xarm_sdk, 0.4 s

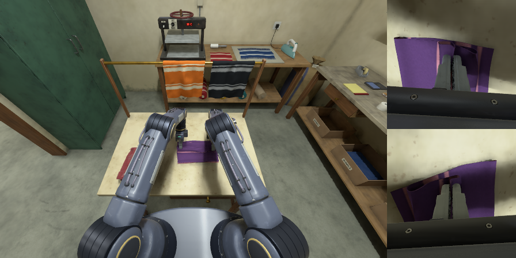R 543 -123 825, -38 0 -93, -93 1 38, 3. L 557 80 823, -37 1 -93, 93 0 -37, 3. Base. Head 0 50. Camera 53 0 1599, 64 0 -77, 0 -100 0
right.set_servo_cartesian([542.6, -123.1, 825.3, 157.8, 0.0, -90.3])
right.set_gripper_position(22)
left.set_servo_cartesian([557.0, 80.4, 823.3, -158.3, -0.2, 89.8])
left.set_gripper_position(20)
base.move(0.0, 0.0, 0.0)
head.move(0.0, 49.9)

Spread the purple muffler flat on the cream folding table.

right.set_servo_cartesian([517.7, -122.3, 821.1, 173.4, 0.2, -90.3])
right.set_gripper_position(44)
left.set_servo_cartesian([532.6, 80.6, 820.5, -173.5, -0.2, 89.9])
left.set_gripper_position(36)
head.move(0.1, 49.9)
